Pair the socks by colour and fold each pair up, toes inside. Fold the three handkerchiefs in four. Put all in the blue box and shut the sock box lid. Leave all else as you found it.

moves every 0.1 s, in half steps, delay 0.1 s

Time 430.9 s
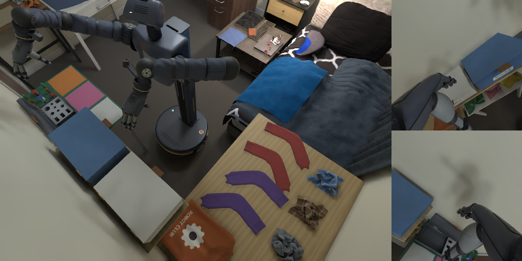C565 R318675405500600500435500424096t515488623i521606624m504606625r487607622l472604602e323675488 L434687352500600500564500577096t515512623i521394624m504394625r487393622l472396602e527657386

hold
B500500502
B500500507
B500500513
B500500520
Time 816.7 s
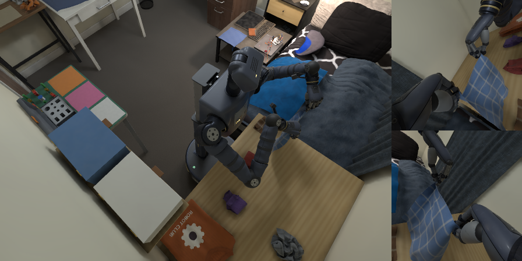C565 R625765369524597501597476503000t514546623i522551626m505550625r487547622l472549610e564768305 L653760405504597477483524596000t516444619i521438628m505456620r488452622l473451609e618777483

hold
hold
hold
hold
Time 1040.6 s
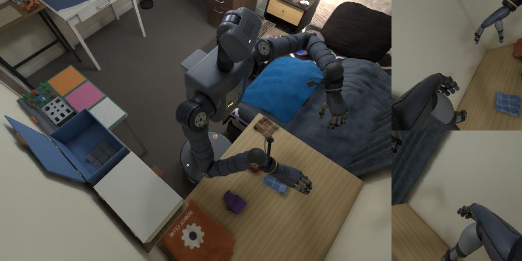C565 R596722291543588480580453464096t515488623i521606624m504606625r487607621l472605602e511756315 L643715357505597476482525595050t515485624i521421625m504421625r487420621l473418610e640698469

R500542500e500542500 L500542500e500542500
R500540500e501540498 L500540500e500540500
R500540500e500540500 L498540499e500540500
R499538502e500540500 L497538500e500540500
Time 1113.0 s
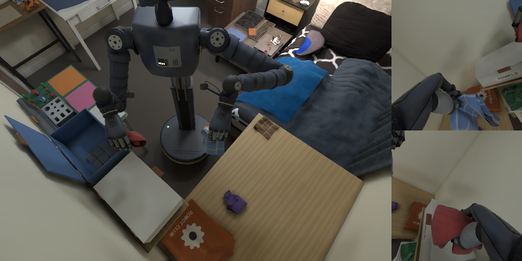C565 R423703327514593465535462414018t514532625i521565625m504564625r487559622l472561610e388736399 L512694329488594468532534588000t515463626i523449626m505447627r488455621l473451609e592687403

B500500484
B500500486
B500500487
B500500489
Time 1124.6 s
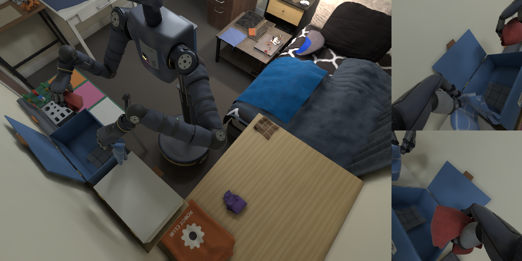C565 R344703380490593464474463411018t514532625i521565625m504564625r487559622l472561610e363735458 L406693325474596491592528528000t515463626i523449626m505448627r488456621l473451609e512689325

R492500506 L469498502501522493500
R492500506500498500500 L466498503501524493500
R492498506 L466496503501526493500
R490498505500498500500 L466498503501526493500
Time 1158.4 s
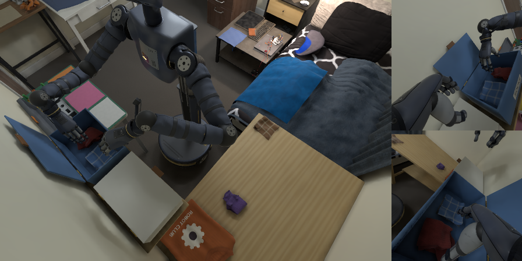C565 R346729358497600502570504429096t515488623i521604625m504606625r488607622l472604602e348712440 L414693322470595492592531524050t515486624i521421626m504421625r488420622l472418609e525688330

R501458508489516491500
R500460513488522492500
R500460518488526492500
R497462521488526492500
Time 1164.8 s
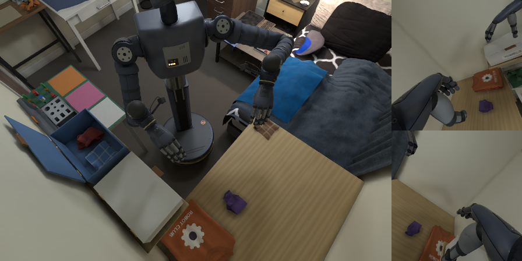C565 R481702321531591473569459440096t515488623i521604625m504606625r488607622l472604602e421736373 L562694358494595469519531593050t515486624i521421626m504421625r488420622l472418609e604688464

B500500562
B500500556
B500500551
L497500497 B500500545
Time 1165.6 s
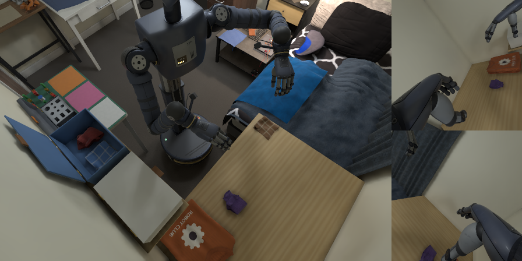C565 R519702331537591483583459462096t515488623i521604625m504606625r488607622l472604602e444736365 L586694390502595469492531595050t515486624i521421626m504421625r488420622l472418609e597688500

R497500497 L497498497 B500500510
B501500504
B508500502
B519500505
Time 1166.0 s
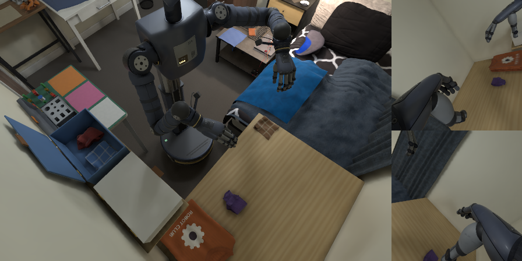C565 R523702333538591484585459466096t515488623i521604625m504606625r488607622l472604602e447736364 L588693394504595469489531594050t515486624i521421626m504421625r488420622l472418609e596688504

B530500508
B540501512
B549501515
B556501516
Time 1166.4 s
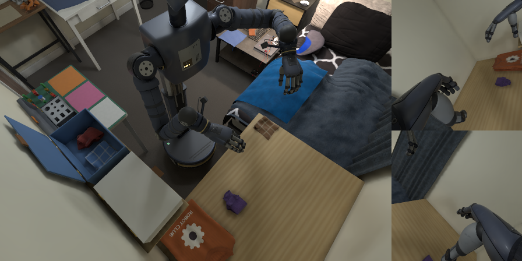C565 R536702324539591486585459468096t515488623i521604625m504606625r488607622l472604602e462736349 L599693387505595469486531594050t515486624i521421626m504421625r488420622l472418609e606688495

B560501516
B563501518
B564501519
B563501519
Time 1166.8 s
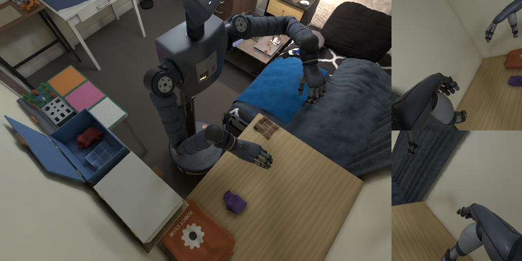C565 R558702309539591487587459472096t515488623i521604625m504606625r488607622l472604602e480736334 L618693375506595469481531593050t515486624i521421626m504421625r488420622l472418609e617688485

R502500501 B559501518
B553501516
B546501513
B536501510
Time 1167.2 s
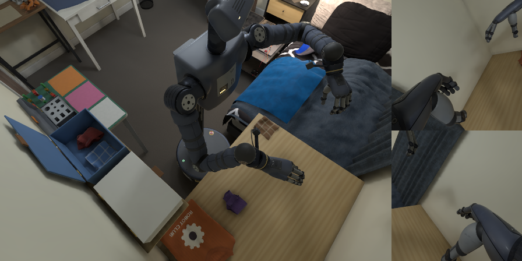C565 R586703293539591490589459477096t515488623i521604625m504606625r488607622l472604602e508736312 L642694362508595470476531592050t515486624i521421626m504421625r488420622l472418609e635688472

B525500507
B514500503
hold
hold
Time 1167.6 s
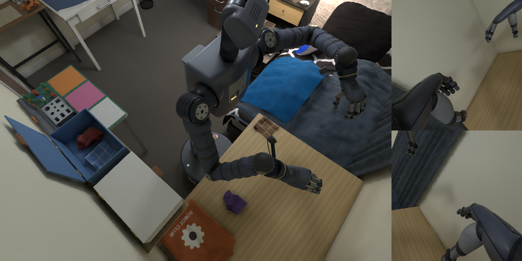C565 R595703288539591491589459479096t515488623i521604625m504606625r488607622l472604602e515736307 L650694358508595470474531591050t515486624i521421626m504421625r488420622l472418609e640688469

hold
hold
hold
hold
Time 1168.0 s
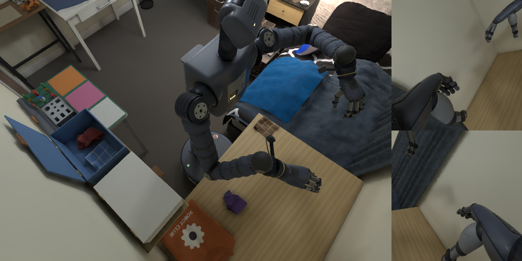C565 R594702289540591490589459479096t515488623i521604625m504606625r488607622l472604602e515736307 L648693359509595470474531591050t515486624i521421626m504421625r488420622l472418609e640688469

hold
hold
hold
R499502502 L499502502
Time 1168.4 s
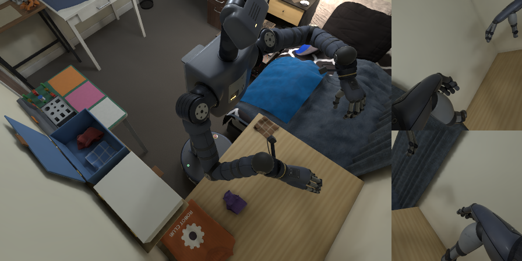C565 R595702289540591491589459479096t515488623i521604625m504606625r488607622l472604602e515736307 L649693359509595470474531591050t515486624i521421626m504421625r488420622l472418609e639688469

R500512500e500512500 L500512500e500512500
R501524498e501524498 L501524498e501526498
R501536498e501536498 L501536498e501536498
R500544500e497544503 L500544500e499542502
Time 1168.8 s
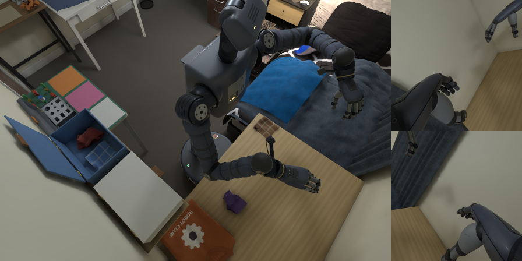C565 R595705289540591491589459479096t515488623i521604625m504606625r488607622l472604602e514739307 L649696359509595470474531591050t515486624i521421626m504421625r488420622l472418609e639691469

R500552500e493546505 L500550500e497544503
R500548500e493546505 L500548500e497542503
R499540502e500540500 L500540500e500540500
R500540500e500540500 L500540500e500540500
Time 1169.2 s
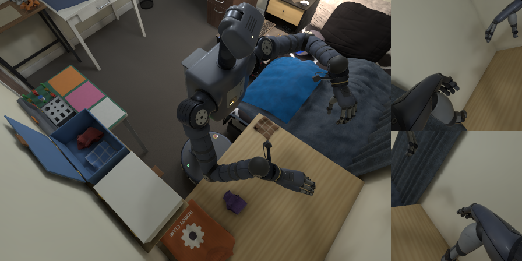C565 R595716289540591491589459479096t515488623i521604625m504606625r488607622l472604602e513749308 L649707359508595470474531591050t515486624i521421626m504421625r488420622l472418609e639700470

R500540500e501540498 L500538500e500540500
R498542499e500542500 L500542500e500542500
R498540499e500542500 L500540500e500542500
R500538500e501540498 L497538500e500540500
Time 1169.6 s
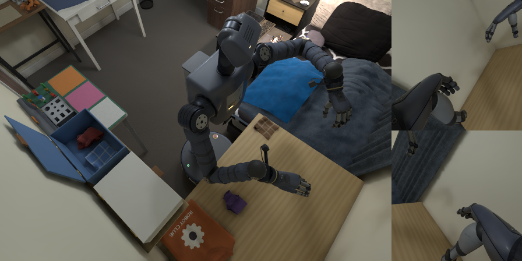C565 R595725289540591491589459479096t515488623i521604625m504606625r488607622l472604602e513758308 L649716359509595470474531591050t515486624i521421626m504421625r488420622l472418609e639709470

R500538500e501540498 L497538500e500540500
R500540500e500540500 L500540500e500542500
R500540500e500540500 L500540500e500540500
R499536502e501538498 L500536500e501538498
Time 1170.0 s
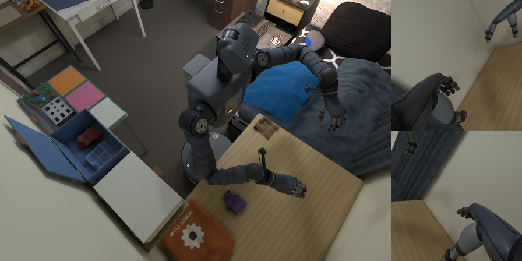C565 R595735289540591491589459479096t515488623i521604625m504606625r488607622l472604602e513769308 L649726359509595470474531591050t515486624i521421626m504421625r488420622l472418609e639721470

R499528502e508534494 L500528500e504536495
R500516500e508522494 L500516500e504524495
hold
hold
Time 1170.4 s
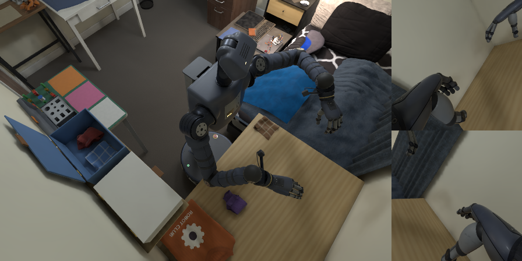C565 R595740289540591491589459479096t515488623i521604625m504606625r488607622l472604602e515774307 L649731359509595470474531591050t515486624i521421626m504421625r488420622l472418609e640726469

hold
hold
R500500500 L500500500
R498504499t500507501i500491500m500491500r500491500l500494503
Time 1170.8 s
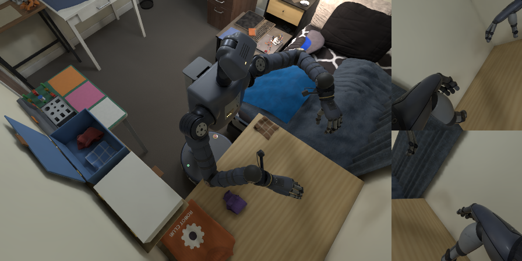C565 R595740289540591491589459479096t515488623i521604625m504606625r488607622l472604602e515774307 L649731359509595470474531591050t515486624i521421626m504421625r488420622l472418609e640726469

R493514496502502504500t500511501i500488500m500488500r500488500l500491505
R487522494502504507500t500510501i500488500m500488500r500489500l500494503
R484526494502506507500t499513500i500489500m500488500r500489500
R484530494503506508500t499511500i500493500m500490500r500489500l500493503
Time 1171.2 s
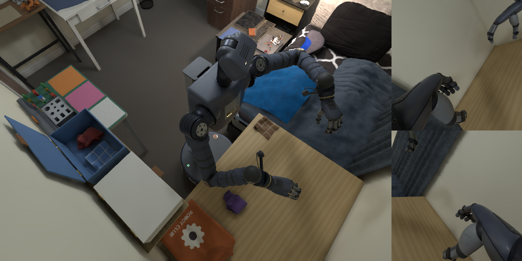C565 R593743288537593491590462477078t516499624i521591625m504593625r488594622l472596606e512775308 L649731359509595470474531591050t515486624i521421626m504421625r488420622l472418609e640726469

R482534493505506510500t500505500i500495500m500495500r500496500
R481538492504508511500t500501500i500499500m500499500r500497500l500492502
R478540492504508511500t500507500i500495500m500498500r500498500
R477542493504508511500t500502500i500499500
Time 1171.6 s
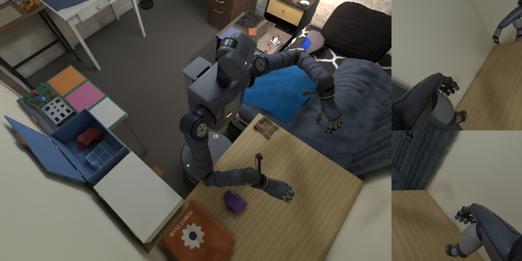C565 R589750287530595492591469472063t515507624i521585625m504586625r488587622l472589609e509776309 L649731359509595470474531591050t515486624i521421626m504421625r488420622l472418609e640726469

R475542492505510512500t500506500i500497500m500497500
R474546493505510512500t500498500i500502500m500499500
R472548492504508514500t500498500m500501500
R471550494504508514500m500501500
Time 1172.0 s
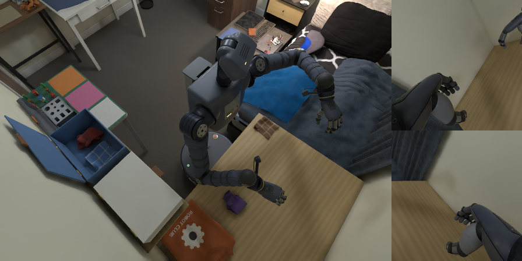C565 R583761285520598494591479464057t515511624i521583625m504583625r488585622l472587609e501779312 L649731359509595470474531591050t515486624i521421626m504421625r488420622l472418609e640726469

R470550495505510515500e476510519
R470552495505512515500
R470552495505510515500
R470552495505510515500
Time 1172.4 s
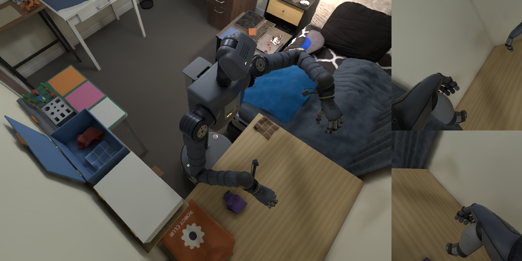C565 R576771284510599496590490457060t515509624i521584625m504584625r488585622l472587609e497781315 L649731359509595470474531591050t515486624i521421626m504421625r488420622l472418609e639725469

R467552495508510515500
R463552497510510513500
R462550499510510513500
R460550500508510515500
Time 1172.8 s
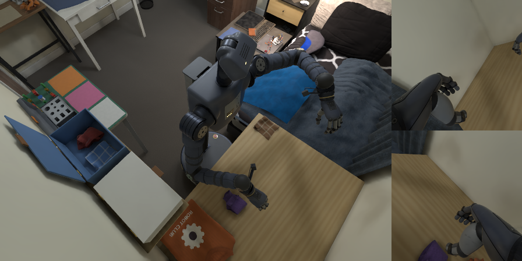C565 R569783283499600502587502450060t515509624i521584625m504584625r488585622l472587609e490782318 L649731359508595470474531591050t515486624i521421626m504421625r488420622l472418609e639725469

R460550500508510515500
R462548501510510513500
R465546501508510512500
R467546501508508512500
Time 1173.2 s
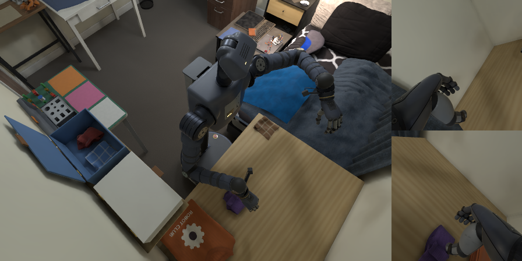C565 R560794284489599509582515444060t515509624i521584625m504584625r488585622l472587609e484783322 L649731359509595470474531591050t515486624i521421626m504421625r488420622l472418609e639725469

R470546504508508512500
R475544505508508512500
R480544504508508512500
R483542504505506510500
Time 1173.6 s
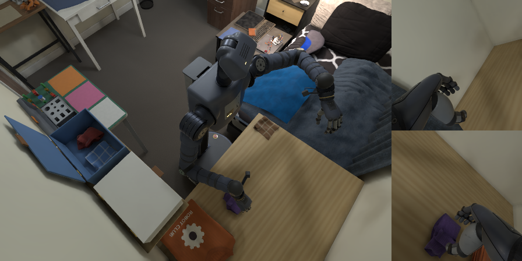C565 R552805285479596517575527440060t515509624i521584625m504584625r488585622l472587609e479784325 L649731359509595470474531591050t515486624i521421626m504421625r488420622l472418609e639725469

R486540504503504505500
R490538505
R492536503
R493532505
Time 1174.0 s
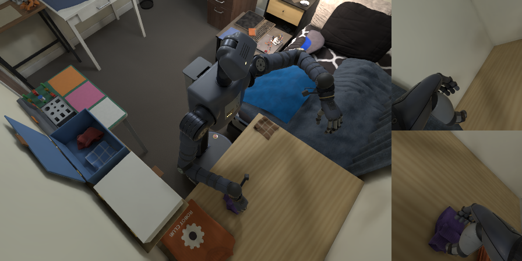C565 R550813285476595520573531439060t515509624i521584625m504584625r488585622l472587609e477784327 L649731359509595470474531591050t515486624i521421626m504421625r488420622l472418609e639725469

R495528503
R493518505
R489508506
R485502511
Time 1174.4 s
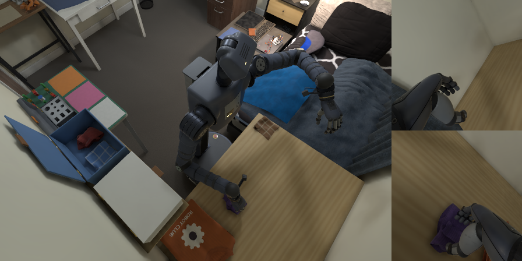C565 R548819287476595520573531439060t515509624i521584625m504584625r488585622l472587609e474784331 L649731359509595470474531591050t515486624i521421626m504421625r488420622l472418609e639725469

R483500514
R481500516e483500520
R479500516e483500520
R479500516
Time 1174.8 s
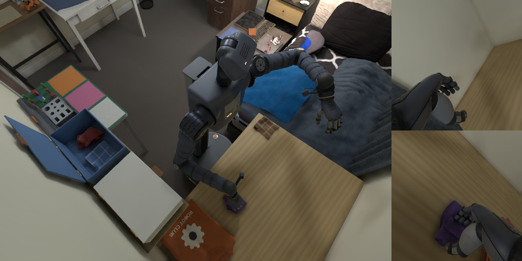C565 R545819289477595520573531439060t515509624i521584625m504584625r488585622l472587609e471784333 L649731359509595470474531591050t515486624i521421626m504421625r488420622l472418609e639725469

R479500516
R481500516
R481502516
R483500514
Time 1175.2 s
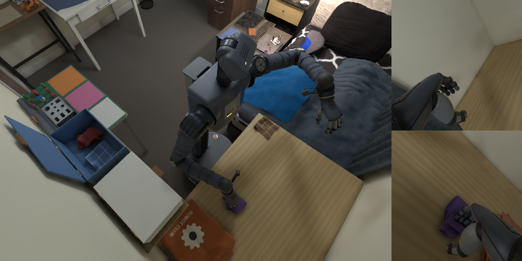C565 R540819293477595520573531439060t515509624i521584625m504584625r488585622l472587609e467784337 L649731359509595470474531591050t515486624i521421626m504421625r488420622l472418609e640726469

R484500513
R488500508
hold
R499500502
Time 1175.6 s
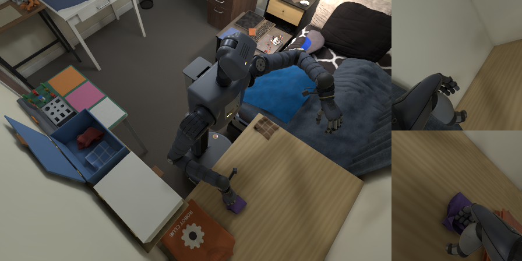C565 R537819295477595520573531439060t515509624i521584625m504584625r488585622l472587609e463783340 L649731359509595470474531591050t515486624i521421626m504421625r488420622l472418609e640726469

hold
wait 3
R495500503
R489500506
R488502508
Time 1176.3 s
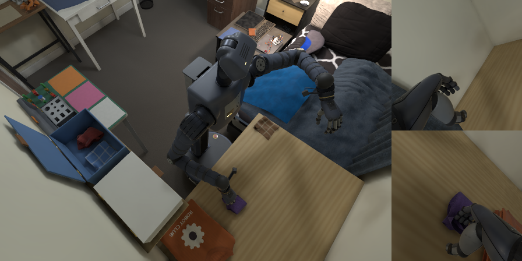C565 R536819296477595520573531439060t515509624i521584625m504584625r488585622l472587609e462782341 L649731359509595470474531591050t515486624i521421626m504421625r488420622l472418609e640726469

R489502509
R488502511
R487504510
R487506510
